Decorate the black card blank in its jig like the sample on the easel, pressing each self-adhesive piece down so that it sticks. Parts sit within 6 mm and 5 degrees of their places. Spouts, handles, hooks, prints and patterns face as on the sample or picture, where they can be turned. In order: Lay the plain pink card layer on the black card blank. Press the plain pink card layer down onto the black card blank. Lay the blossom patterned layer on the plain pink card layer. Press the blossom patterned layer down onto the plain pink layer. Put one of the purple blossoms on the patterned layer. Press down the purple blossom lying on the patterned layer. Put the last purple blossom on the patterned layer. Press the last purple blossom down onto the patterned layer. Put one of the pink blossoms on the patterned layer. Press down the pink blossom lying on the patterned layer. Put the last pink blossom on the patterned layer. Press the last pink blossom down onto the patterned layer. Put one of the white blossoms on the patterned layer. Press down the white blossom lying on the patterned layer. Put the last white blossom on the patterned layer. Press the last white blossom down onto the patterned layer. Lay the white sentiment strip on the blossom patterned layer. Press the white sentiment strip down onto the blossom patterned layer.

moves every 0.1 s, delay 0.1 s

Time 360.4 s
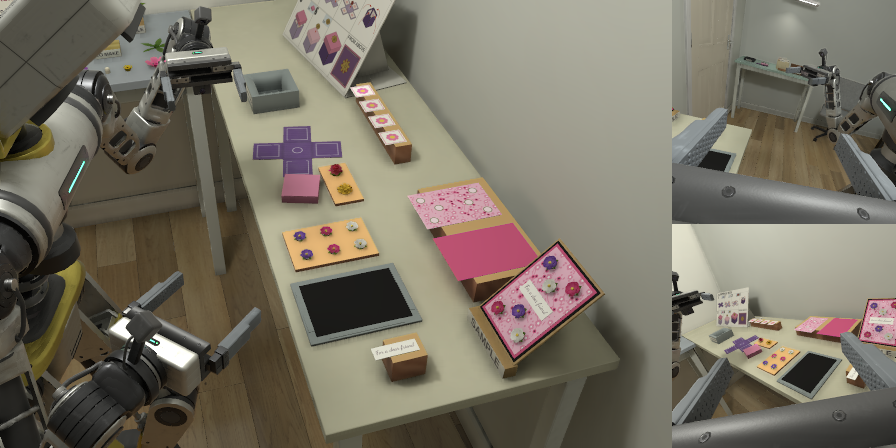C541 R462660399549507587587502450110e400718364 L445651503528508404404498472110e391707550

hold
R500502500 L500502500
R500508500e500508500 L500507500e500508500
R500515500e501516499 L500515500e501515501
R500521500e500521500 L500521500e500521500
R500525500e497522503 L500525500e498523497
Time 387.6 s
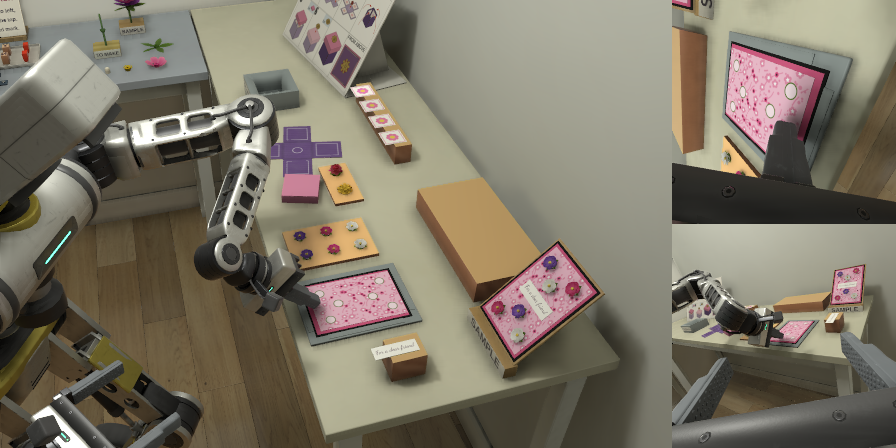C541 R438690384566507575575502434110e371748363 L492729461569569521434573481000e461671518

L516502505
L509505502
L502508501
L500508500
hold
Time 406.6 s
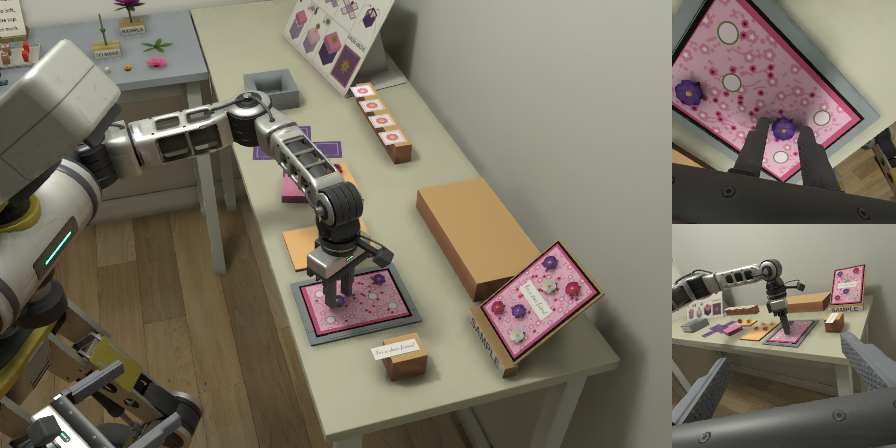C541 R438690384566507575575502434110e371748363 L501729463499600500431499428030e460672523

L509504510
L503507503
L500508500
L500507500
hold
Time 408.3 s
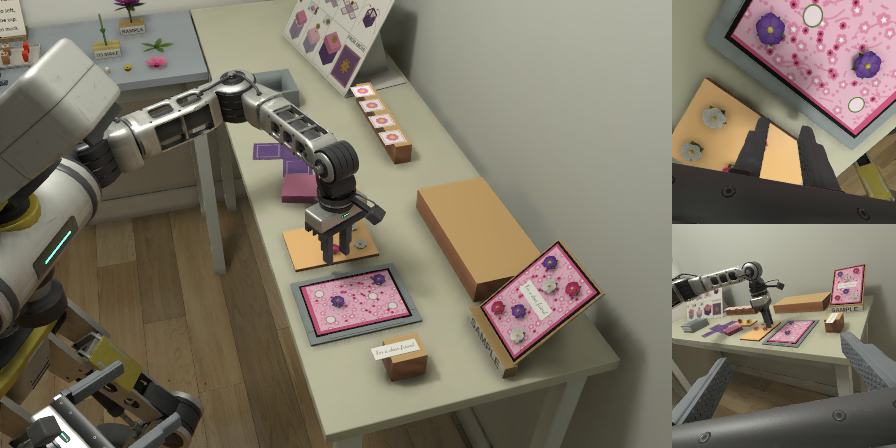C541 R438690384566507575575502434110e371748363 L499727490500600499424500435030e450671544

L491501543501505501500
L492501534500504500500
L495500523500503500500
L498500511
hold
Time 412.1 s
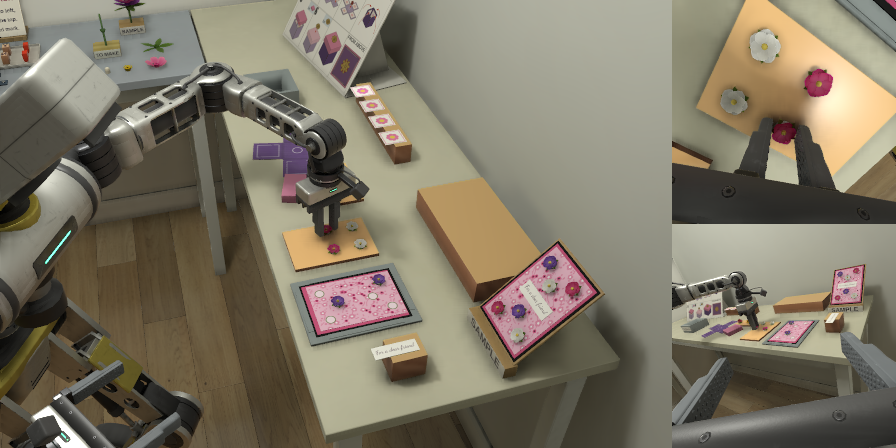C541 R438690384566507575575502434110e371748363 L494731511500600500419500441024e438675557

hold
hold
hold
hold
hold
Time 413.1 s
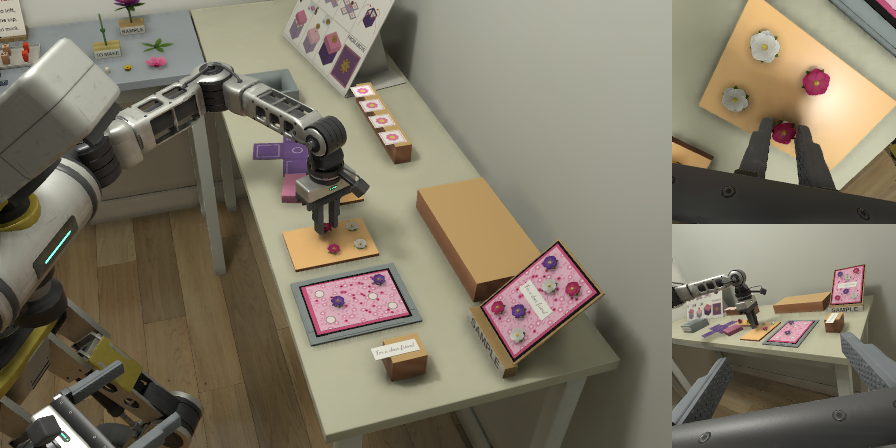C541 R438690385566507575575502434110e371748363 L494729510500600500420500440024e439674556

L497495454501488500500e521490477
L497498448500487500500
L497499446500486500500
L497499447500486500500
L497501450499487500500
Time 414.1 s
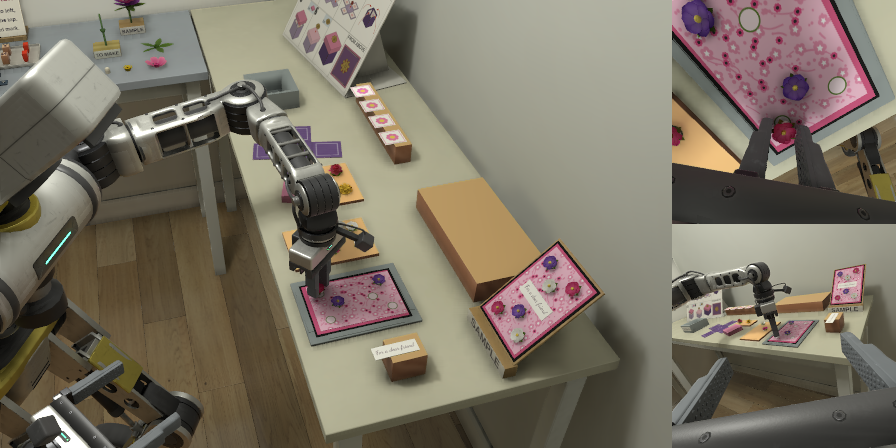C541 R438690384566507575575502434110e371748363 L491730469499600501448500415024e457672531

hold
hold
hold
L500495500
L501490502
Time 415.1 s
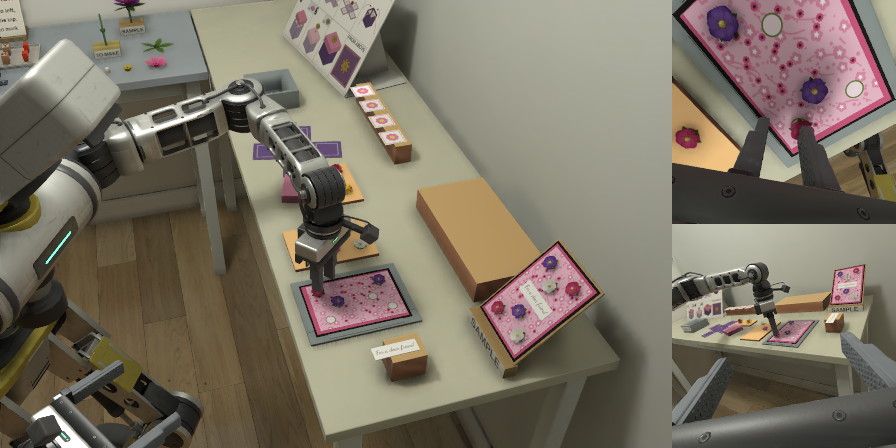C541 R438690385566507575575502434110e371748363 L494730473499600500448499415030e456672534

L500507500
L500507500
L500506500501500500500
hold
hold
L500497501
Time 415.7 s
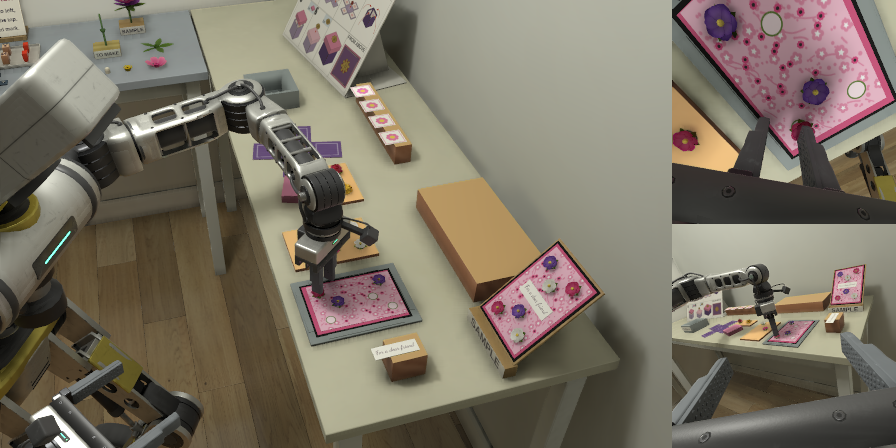C541 R438690384566507575575502434110e371748363 L494730473500600500448499415030e456672534

L501490504e498492502
L504489520500499499500
L507494538500498500500
L508499547500497500500
L508500545500497500500
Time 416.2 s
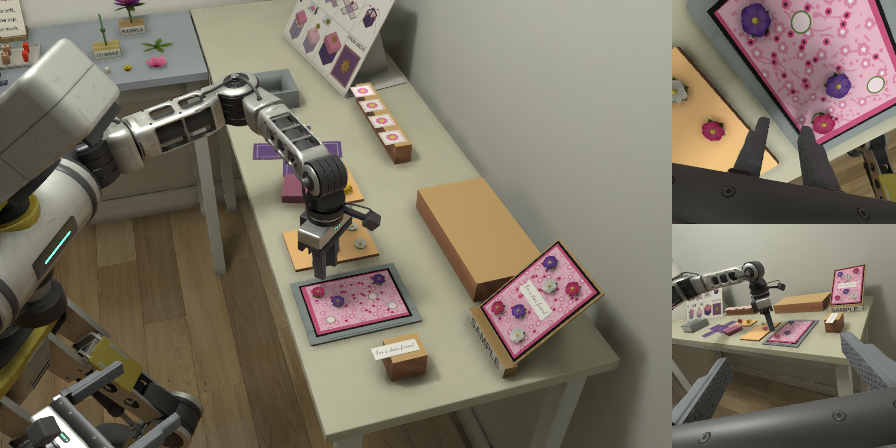C541 R438690384566507575575502434110e371748363 L495727481500600500449500414030e452671539

L506500535
L504501524501499500500
L502501512501499500500
hold
L500500500
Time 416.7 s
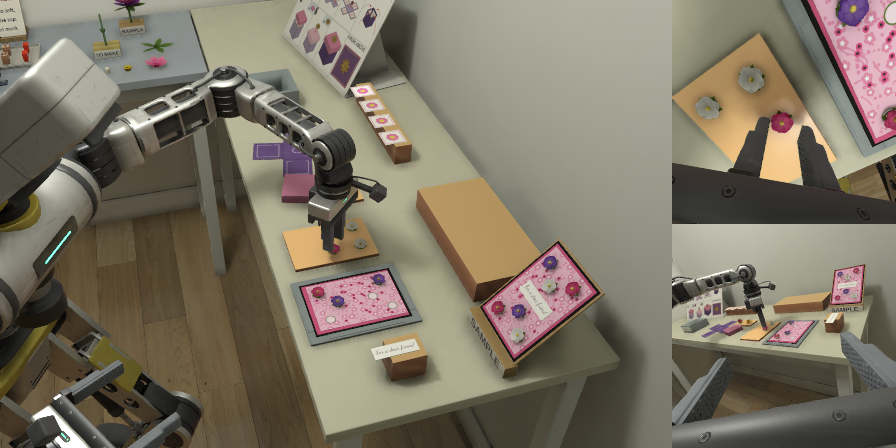C541 R438690384566507575575502434110e371748363 L498727498500600500452500412030e446672548

L500500500
hold
L501505500
L501509500499501499500
L500510500
L500509500500501500500
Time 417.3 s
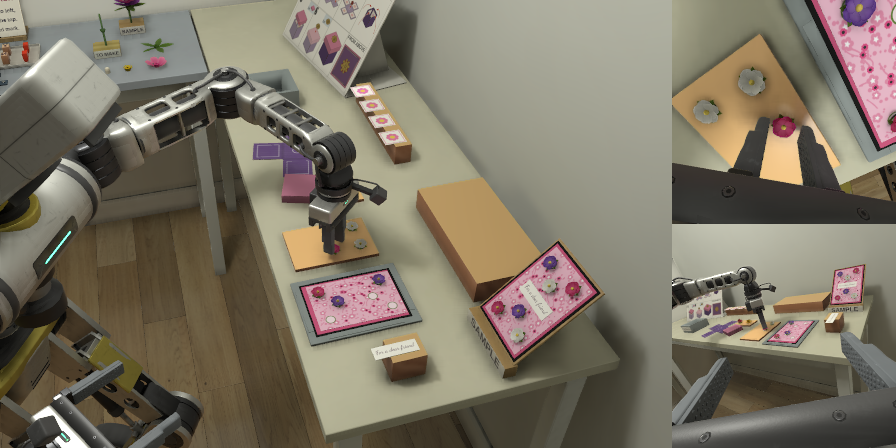C541 R438690384566507575575502434110e371748363 L498730498500600500451500413030e446673548

L500507500
L500506500
hold
hold
L500500500500500500497
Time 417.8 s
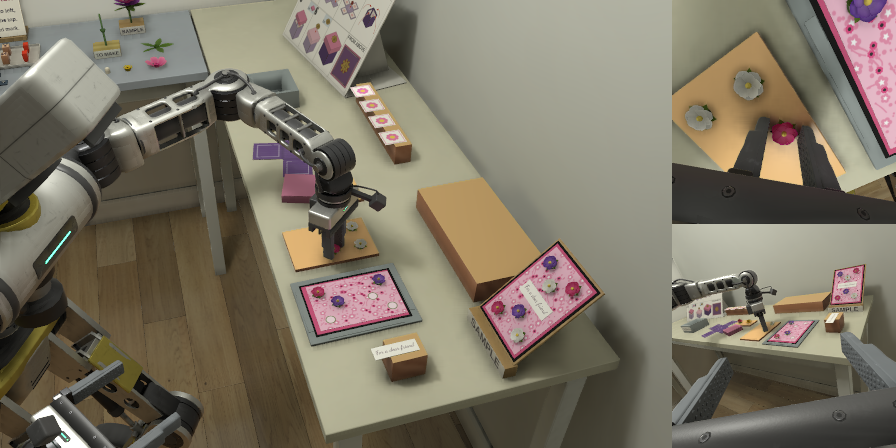C541 R438690384566507575575502434110e371748363 L498733498500600500451500413030e446674548

L500500500500500500496
hold
L500500500500500500497
hold
L500500500500500500497
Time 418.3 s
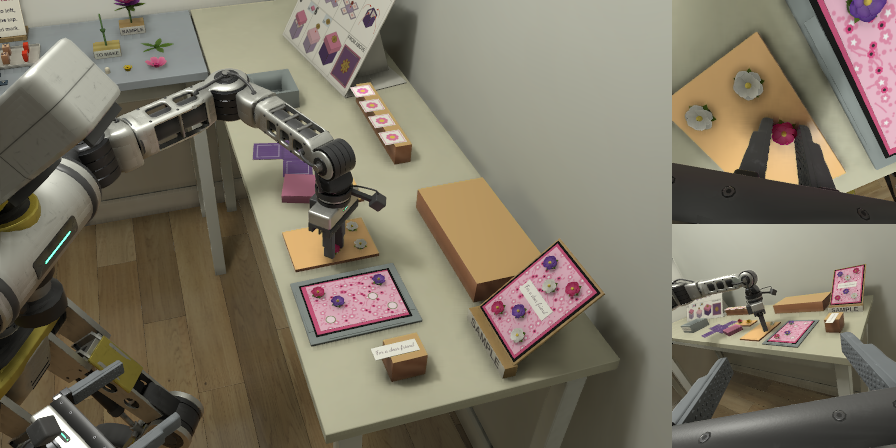C541 R438690384566507575575502434110e371748363 L498733498500600500451500413024e446674548

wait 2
L500499500500500500496
L500498500500500500508
L500497500
hold
L501496500
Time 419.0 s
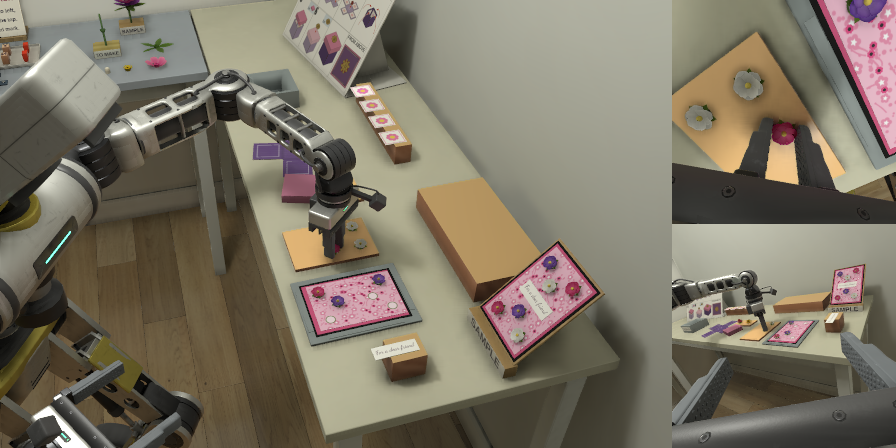C541 R438690384566507575575502434110e371748363 L498733498500600500451500413024e446674548

hold
L500496500500500499508
L500498500
hold
L500499500
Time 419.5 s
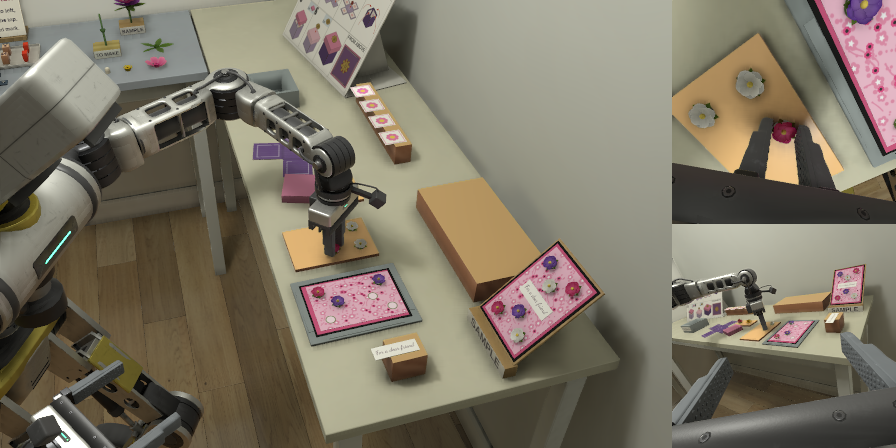C541 R438690384566507575575502434110e371748363 L498731498501600500451500413024e446674548

hold
L500498500
L500496500
L500494500
hold
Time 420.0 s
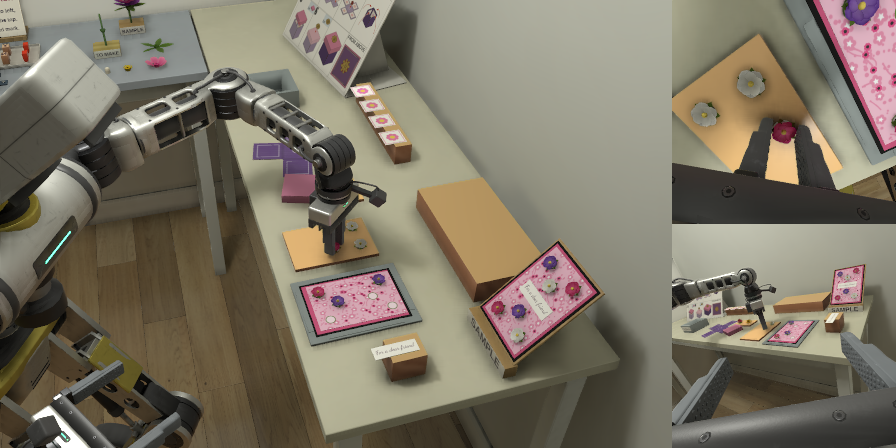C541 R438690384566507575575502434110e371748363 L498730498501600500451500413024e446673548

hold
hold
L505496492500500501500
L512492483500501501500
L522493470e521492469
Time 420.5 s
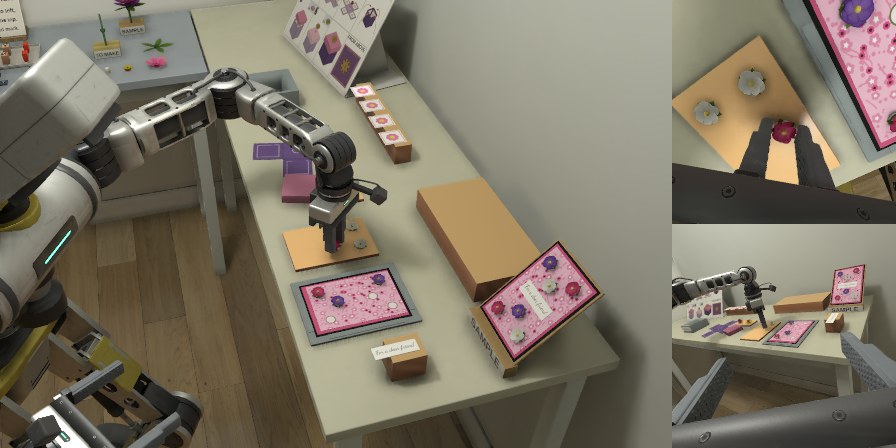C541 R438690385566507575575502434110e371748363 L499729497500600500451500413024e447673547

L529496461500501500500
L532498456
L532500455500502499500
L533500456
L532501458500501499500
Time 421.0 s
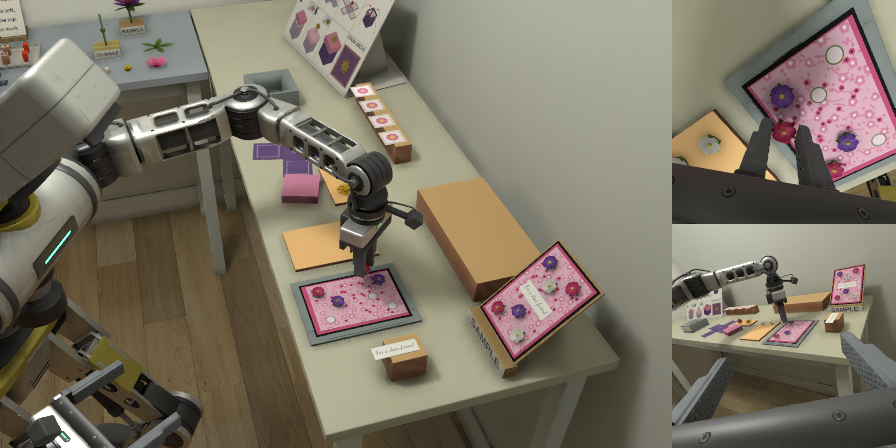C541 R438690384566507575575502434110e371748363 L514726476499600500449500414024e460671523

L523506468
L514511480500501499500
L508512492
L503510498500500500510
L501506500500500500506
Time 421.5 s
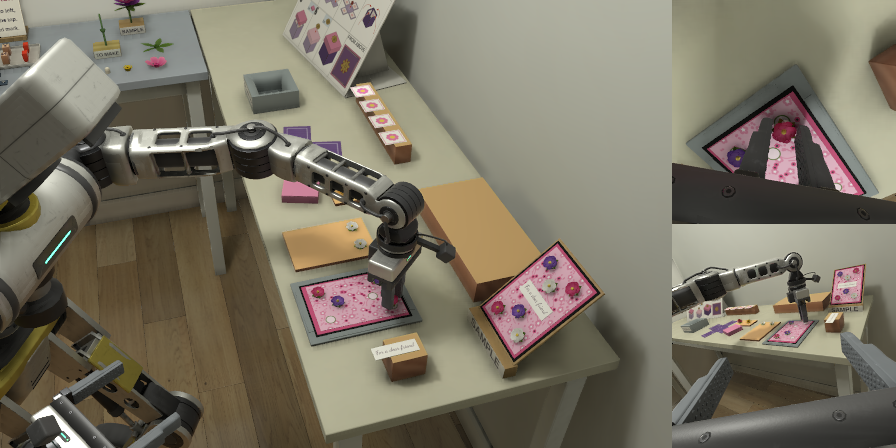C541 R438690384566507575575502434110e371748363 L525730462500600500447500415024e464675500

hold
hold
hold
hold
L500494500
L500489502
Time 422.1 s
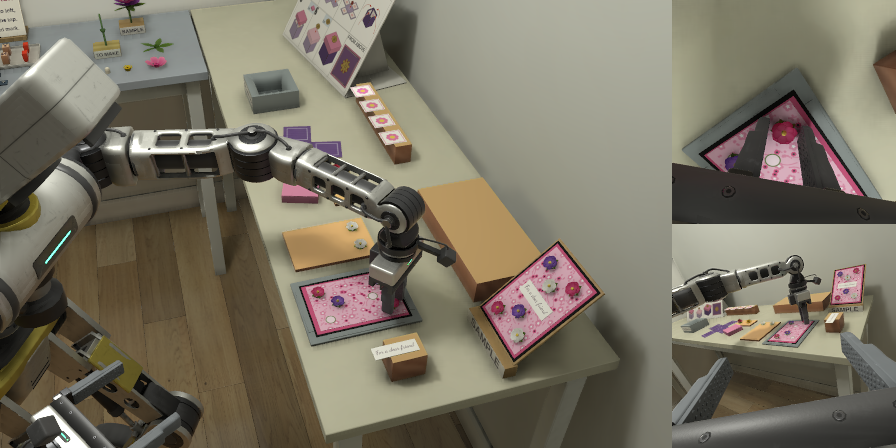C541 R438690384566507575575502434110e371748363 L525731462500600500447500415030e464675500

L504492508
L508498514
L506504511
L502507504
L500508500
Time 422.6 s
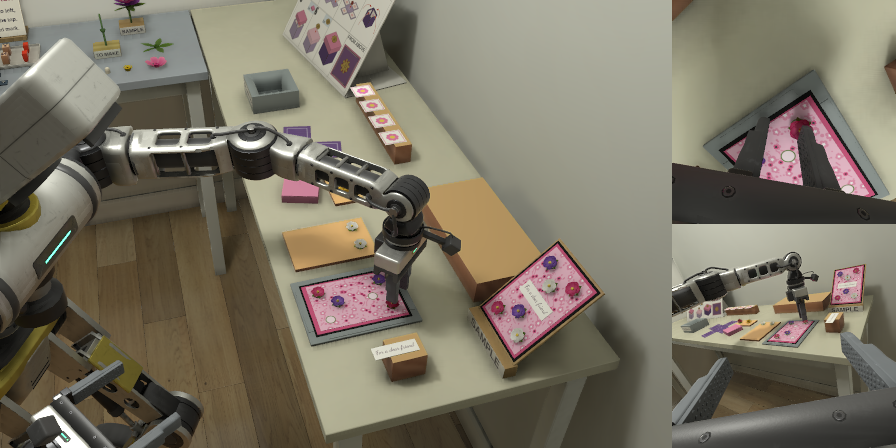C541 R438690385566507575575502434110e371748363 L527729466500600500447500415030e464675500

L500507500
L500507500
hold
hold
L500497501
L498489506501498500500
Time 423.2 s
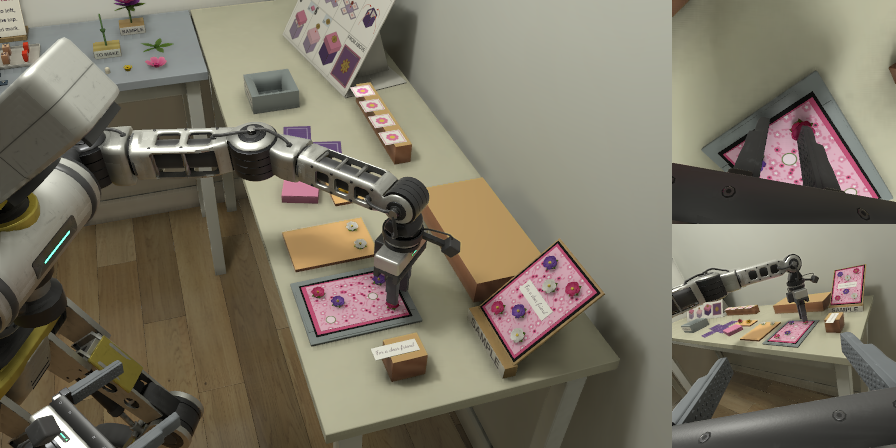C541 R438690384566507575575502434110e371748363 L527730466500600499447499415030e464675500

L491488523500493500500
L484493541500488500500
L480499550500486500500
L479500550500486500500
L479500550500486501500
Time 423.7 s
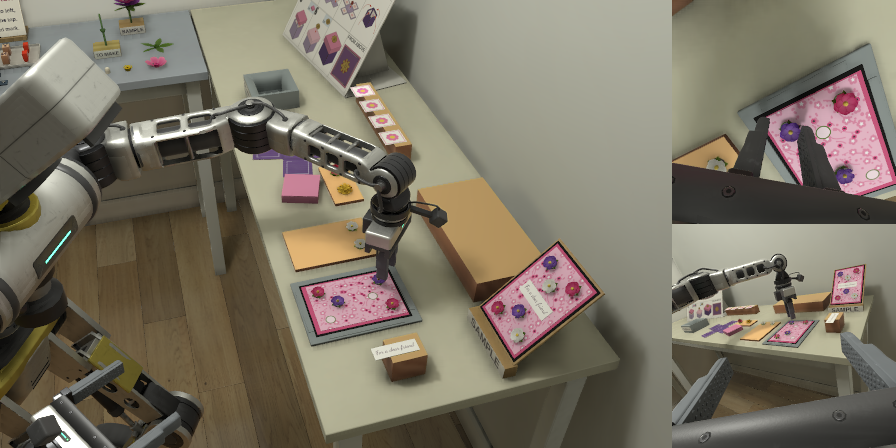C541 R438690385566507575575502434110e371748363 L521727481500600500461500408030e461672520

L479501551500486501500
L480501550500486501500
L481501548500486500500
L485501538500489500500e480499527
L490500526500493501500e485497517
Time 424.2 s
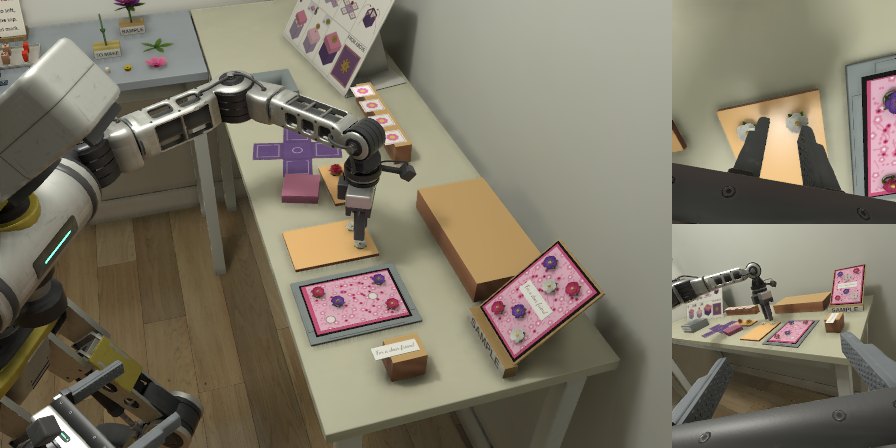C541 R438690384566507575575502434110e371748363 L510727508500600500487500401030e449673545

L495500512
L498500504501499500500
hold
hold
L501505500
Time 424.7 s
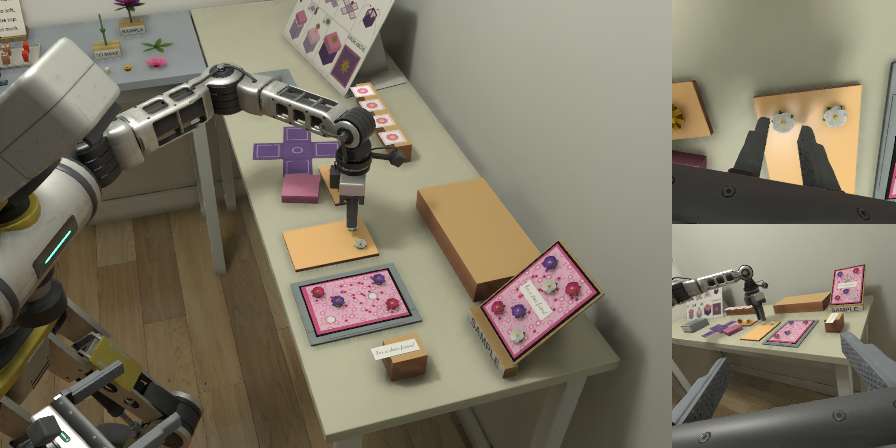C541 R438690384566507575575502434110e371748363 L508727515500600500493500400030e445672550

L501510500500501500500
L501511500
L500509500
L500507500
L500506500
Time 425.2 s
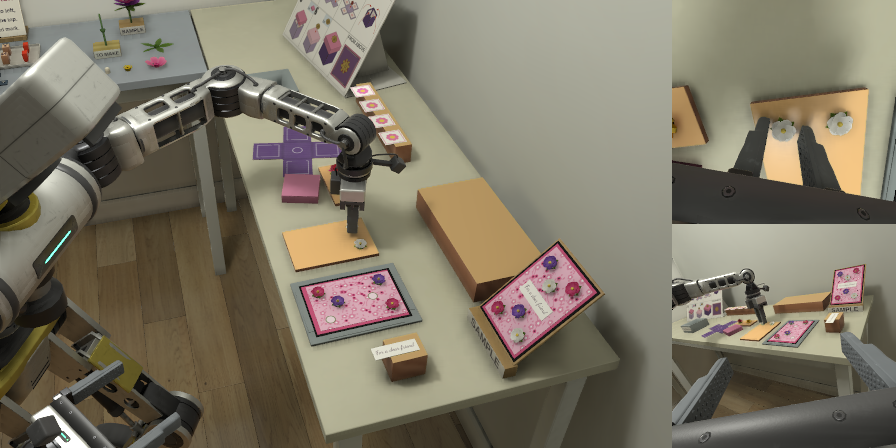C541 R438690384566507575575502434110e371748363 L508731515500600500492500400030e445673550

hold
L500501500
L500500500499500500497
hold
L500500500500500500497
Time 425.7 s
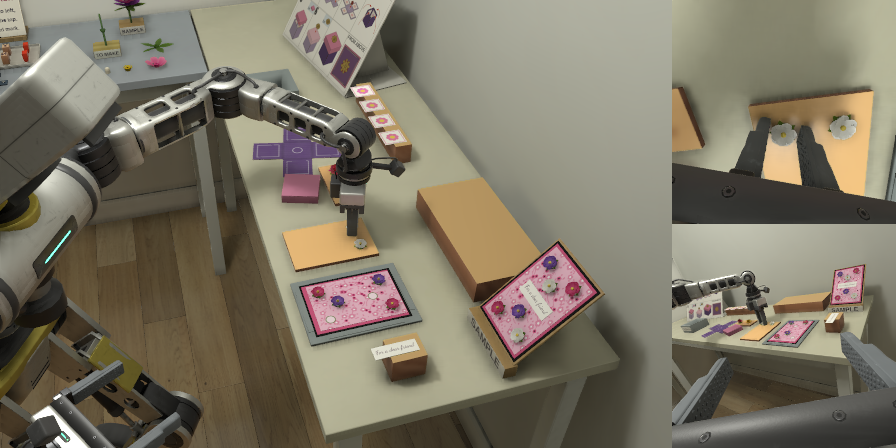C541 R438690384566507575575502434110e371748363 L508733515500600500492500400027e445674550

hold
L500500500500500500497
hold
hold
L500500500500500500496
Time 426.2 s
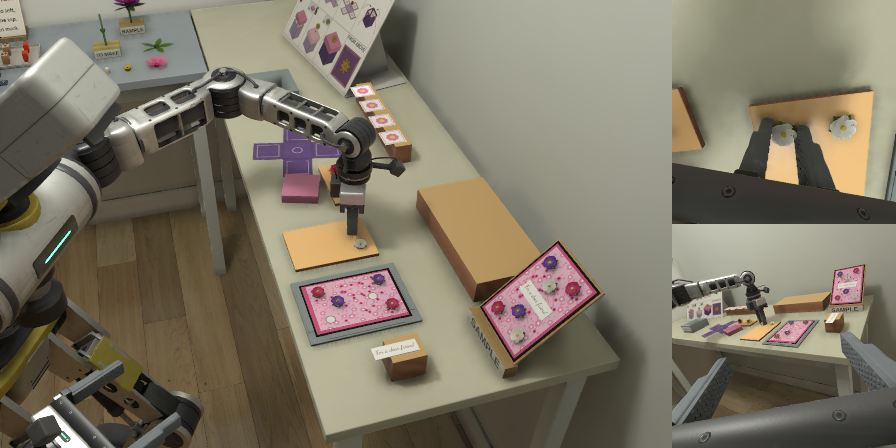C541 R438690384566507575575502434110e371748363 L508733515500600500492500400024e445674550

L500500500500500500508
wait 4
L500499500
L500498500
L500497500
hold
L500496500
hold
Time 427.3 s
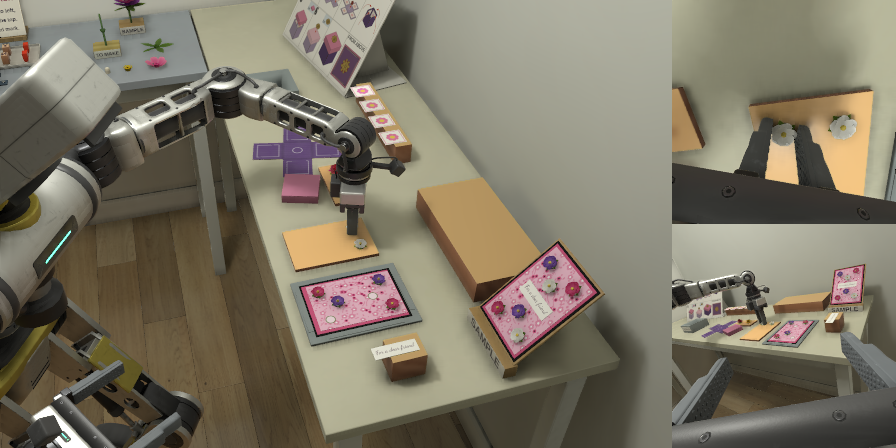C541 R438690385566507575575502434110e371748363 L508733515500600500492500400024e445674550

L500496500500500500508
hold
L500499500
hold
L500499500
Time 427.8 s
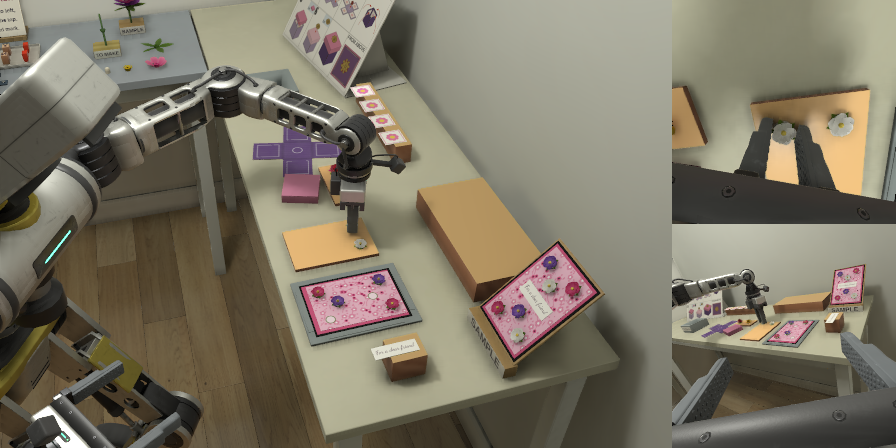C541 R438690384566507575575502434110e371748363 L508731516500600500493500400024e445674550

L500498500
L500496500
L500495500
L500496500
hold
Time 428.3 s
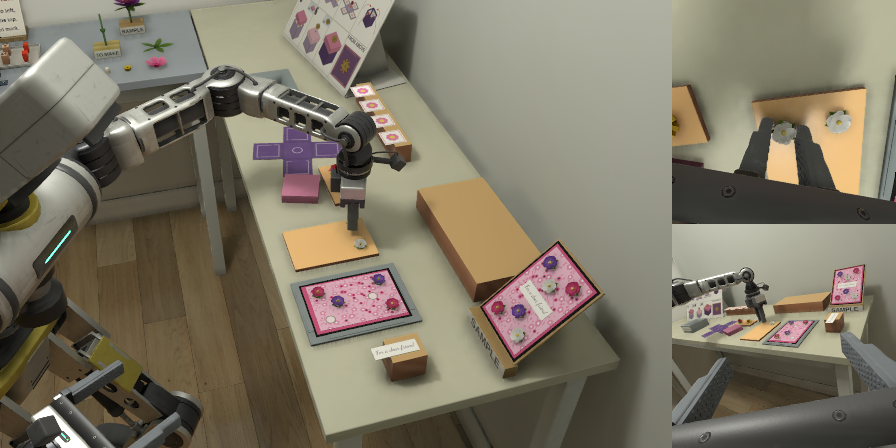C541 R438690384566507575575502434110e371748363 L508729516500600500493500400024e445673550

hold
hold
L501497492500503500500
L502493482501505500500
L505492469501509500500
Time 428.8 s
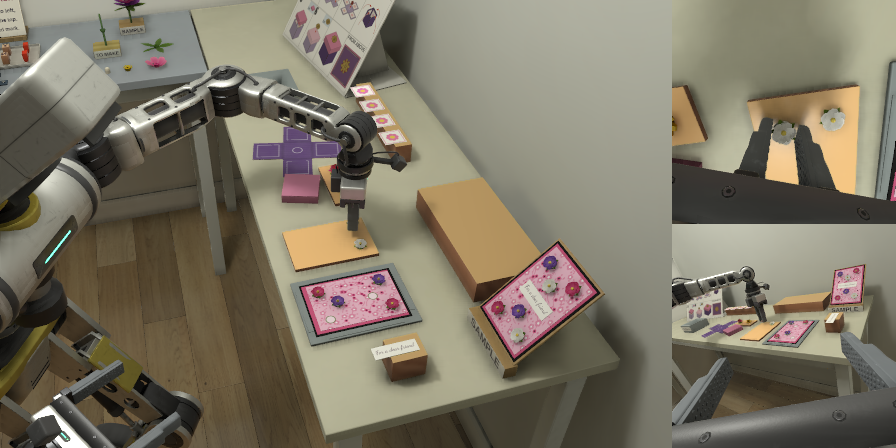C541 R438690385566507575575502434110e371748363 L508728513500600500490500401024e445673550

L507494459500512499500
L508498453500513500500
L509500451500514500500
L509500451500514500500
L509500451500514500500
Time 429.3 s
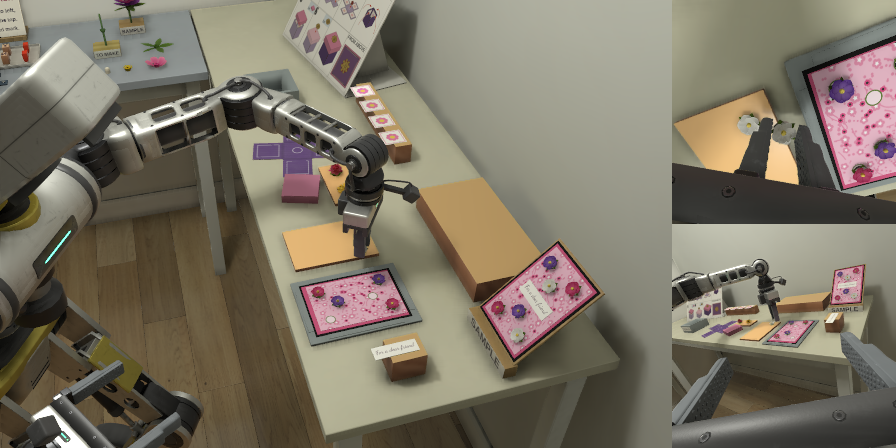C541 R438690384566507575575502434110e371748363 L512726490500600501467501406024e455671536

L509500453500514500500
L508501457499512499500
L505506470499508499500
L503512484500505500500
L502512494
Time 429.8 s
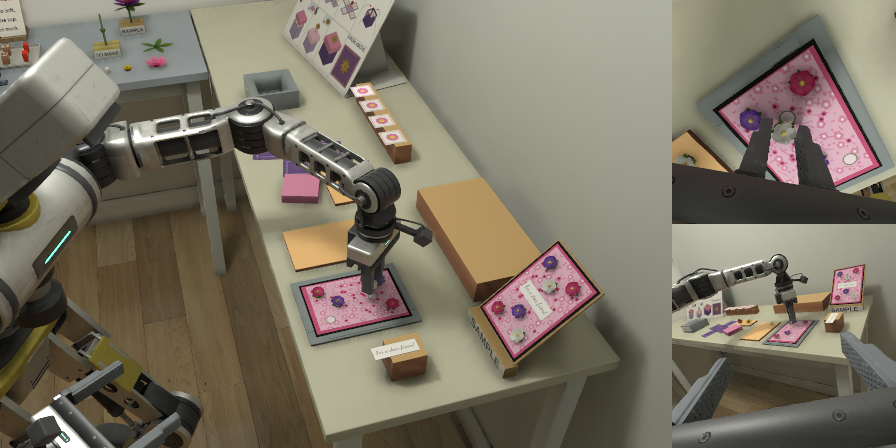C541 R438690384566507575575502434110e371748363 L516728468500600500448500414024e462672517

L501509498500500500510
L500504500500500499506
hold
hold
L500500500
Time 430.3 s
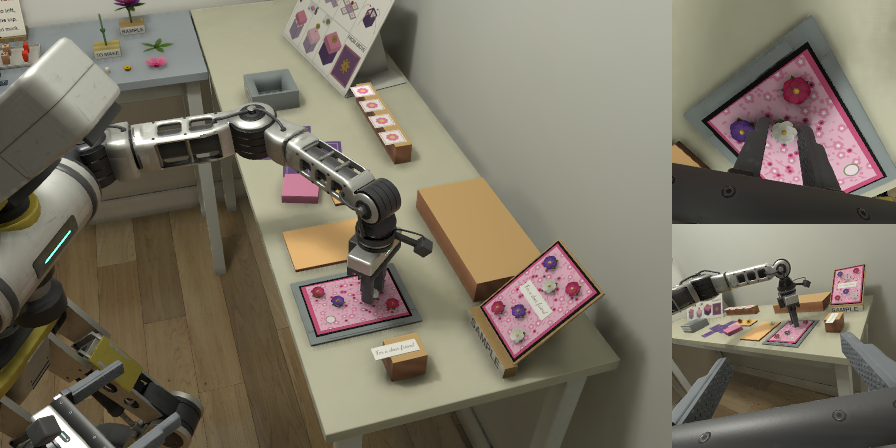C541 R438690384566507575575502434110e371748363 L516731467501600501447501415030e462674515

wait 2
L500495500
L499490499
L494492491e500492497
L490498485
L493503489
L497507496
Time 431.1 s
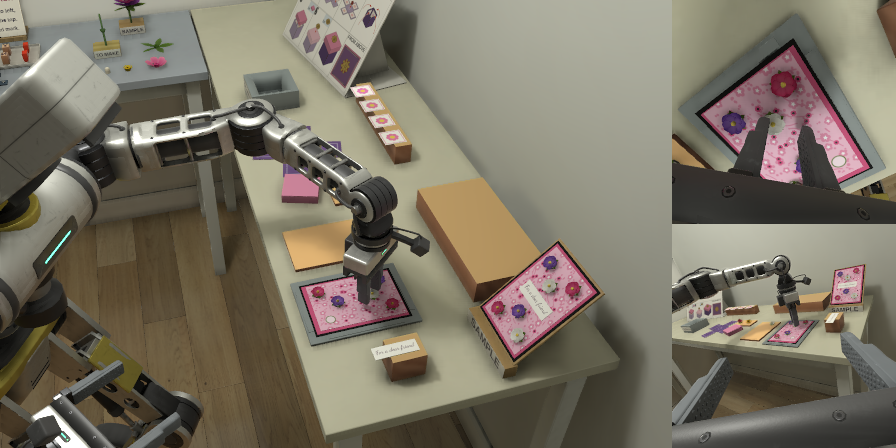C541 R438690384566507575575502434110e371748363 L514729464501600501447501415030e462672514

L500508500
L500507500
L500507500
hold
hold
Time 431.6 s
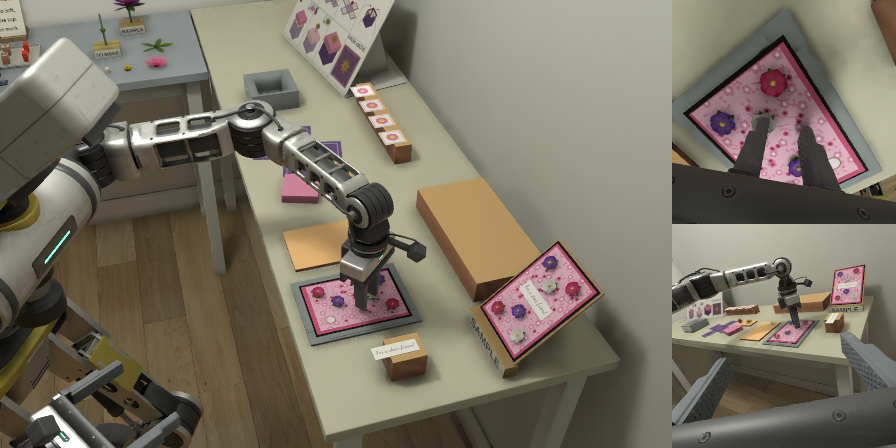C541 R438690385566507575575502434110e371748363 L513730463501600501447501415030e462672514

L500498501
L500490503499498501500
L500488512499492501500
L499492521500486500500
L499498526500482500500
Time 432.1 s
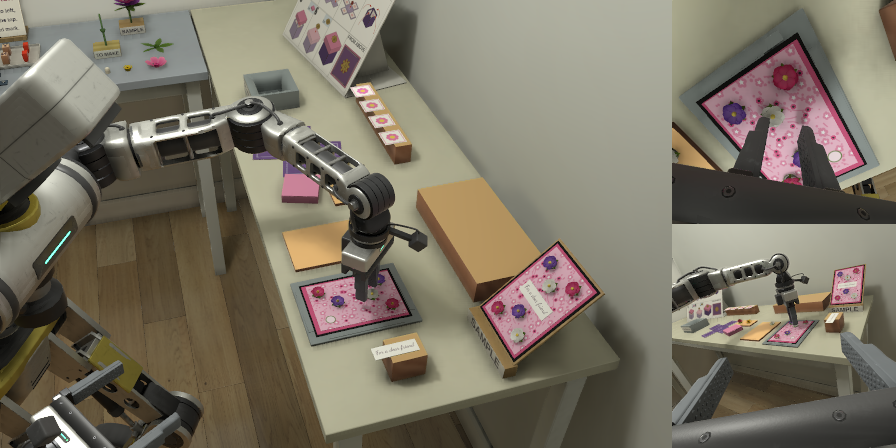C541 R438690384566507575575502434110e371748363 L513727467500600500454500411030e462671516

L499500527500482500500
L499500527500482500500
L499500526500482500500
L498501526500483500500
L498501526500483500500
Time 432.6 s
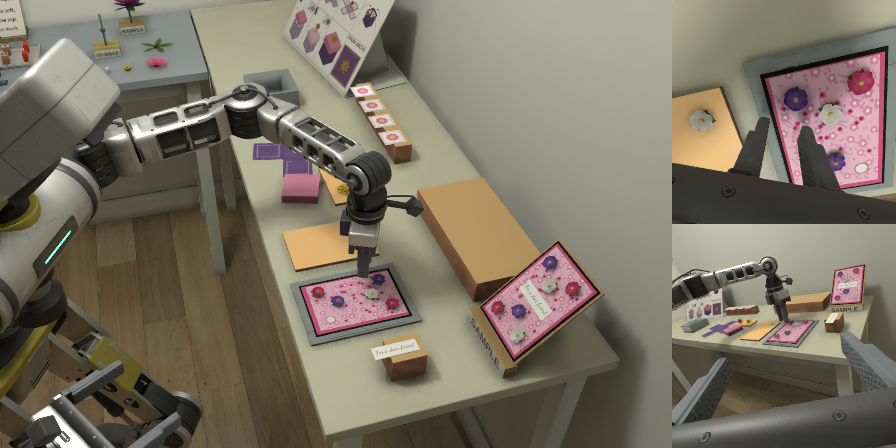C541 R438690384566507575575502434110e371748363 L512727481500600500487500401030e458671527

L499500526500482500500
L499500526500482500500
L499501526500483500500
L498501526500483500500
L499500523500485500500
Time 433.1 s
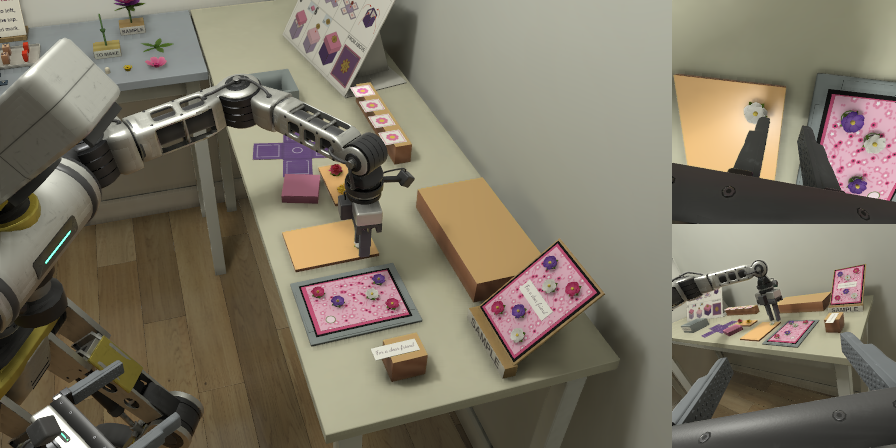C541 R438690384566507575575502434110e371748363 L512727495500600500520500402030e454671537

L499500519500488500500
L500500511500492500500
hold
L500500500
hold
L500501500
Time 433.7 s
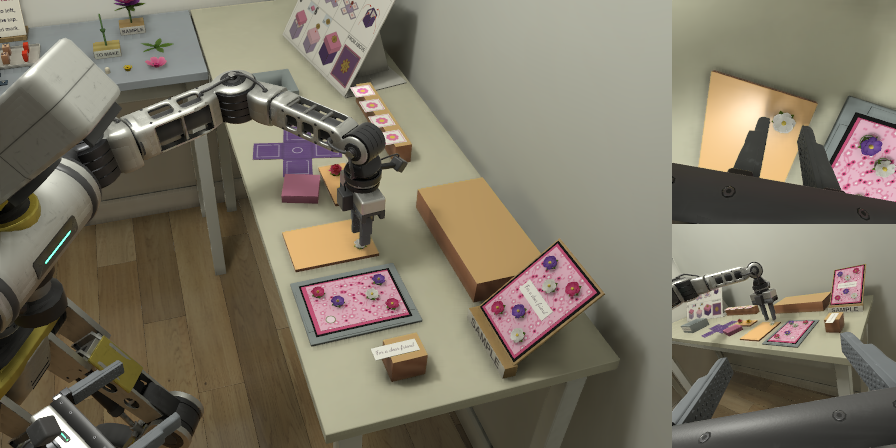C541 R438690384566507575575502434110e371748363 L511727502500600500535500407030e451672542

L500505500
L501510500500501501500
L500511501
L500509500
L500507500
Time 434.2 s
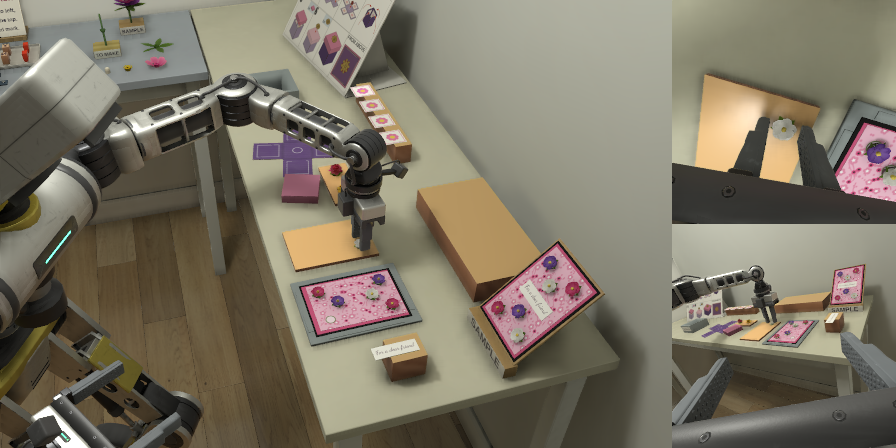C541 R438690384566507575575502434110e371748363 L512731502499600500535500406030e451673542

L500506500
hold
hold
L500500500500500500497
L500500500500500500496
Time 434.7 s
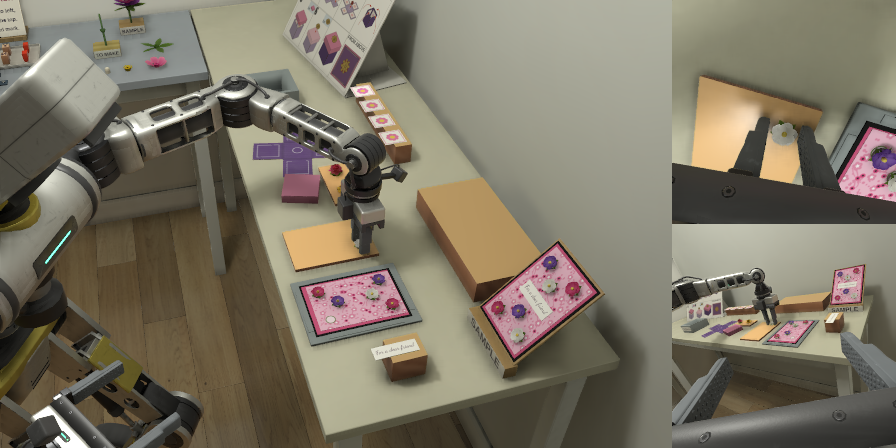C541 R438690384566507575575502434110e371748363 L512733502500600500535500406029e451674542

hold
L500500500500500500497
hold
L500500500500500500497
hold
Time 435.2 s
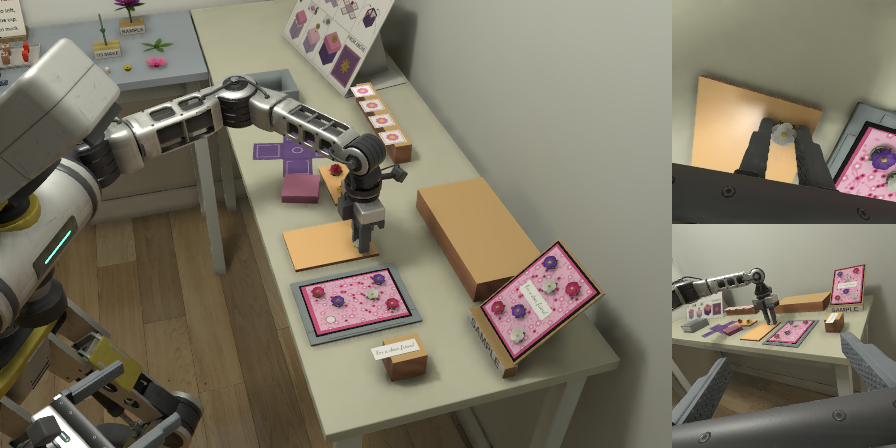C541 R438690384566507575575502434110e371748363 L512733502500600500535500406024e451674542

hold
L500499500501500500496
L500498500501500500508
L500497500
hold
L500496500
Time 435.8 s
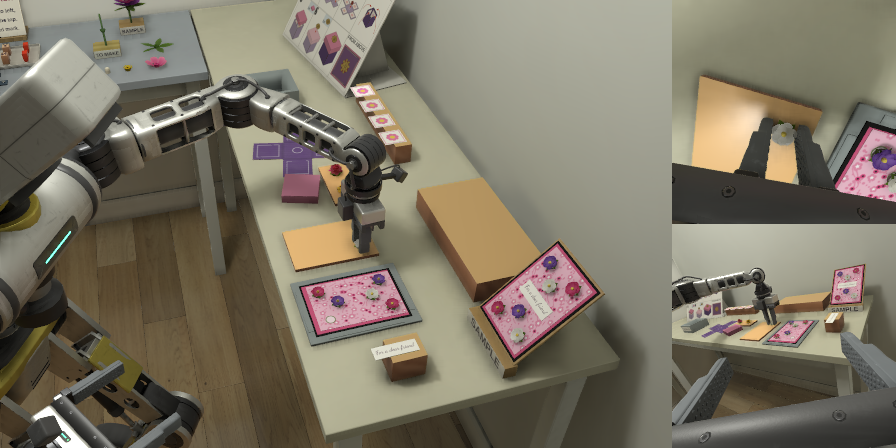C541 R438690384566507575575502434110e371748363 L512733502499600501535501406024e452674541

hold
L500496500499500500508
L500498500
L500500501500500500500
L500499500
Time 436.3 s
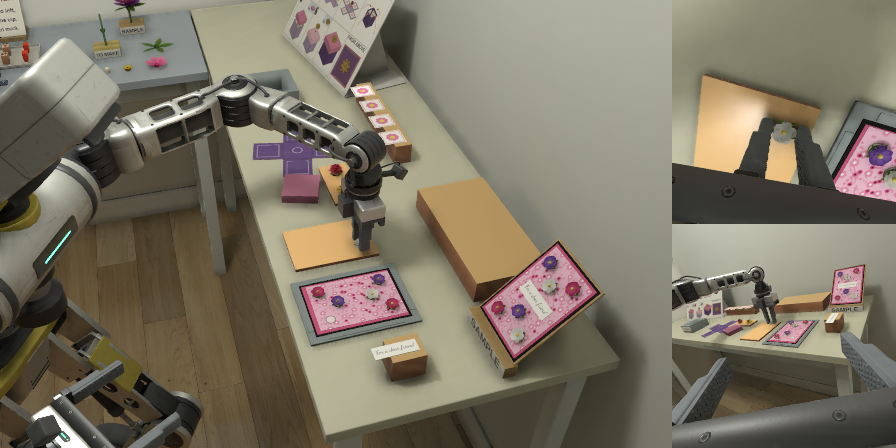C541 R438690384566507575575502434110e371748363 L512731502499600500535500406024e451673541

hold
L500499500
L500496500
L500494500
L500496500
